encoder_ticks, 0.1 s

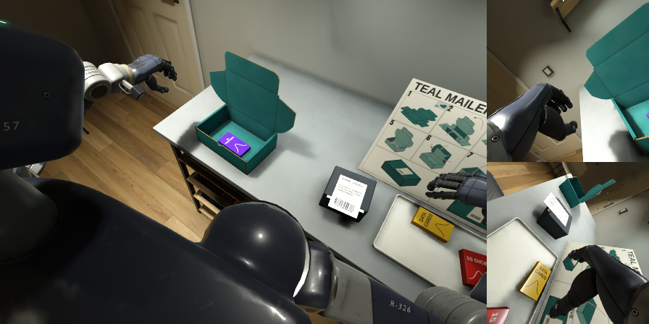R joints 88 80 -62 41 104 -97 -115, 371 -653 946, 30 -16 -94, 46 89 0, 96, tips 15 -16 122, 21 106 124, 4 110 123, -13 110 120, -28 107 100. L joints 55 62 -65 110 43 -58 24, 577 162 1038, 47 -17 -87, -82 29 -50, 28, tips 15 -25 124, 21 -68 126, 4 -68 125, -12 -69 121, -28 -71 109. Torso joints 529. Base. Camera -6 -226 1505, 57 16 -80, 23 -97 -3
3050,2957,1340,2510,3231,942,739,96,15,-16,122,21,106,124,4,110,123,-13,110,120,-28,107,100,2669,2759,1306,3298,2539,1388,2323,28,15,-25,124,21,-68,126,4,-68,125,-12,-69,121,-28,-71,109,529,0,0,2048

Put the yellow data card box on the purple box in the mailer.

3048,2937,1338,2505,3220,953,723,96,15,-16,121,22,108,123,4,109,124,-13,109,121,-28,107,101,2668,2759,1306,3298,2539,1388,2324,28,15,-25,124,21,-68,125,4,-69,125,-12,-69,122,-28,-72,109,529,0,0,2048
